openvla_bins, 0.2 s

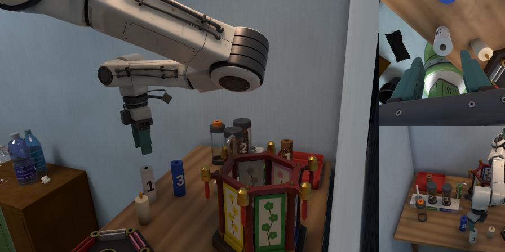R -135 59 829, 9 94 32, 46 25 -85, 54. Base. Camera 490, -9 -94 -32

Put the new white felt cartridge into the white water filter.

128 137 131 128 128 128 147 128 128 128
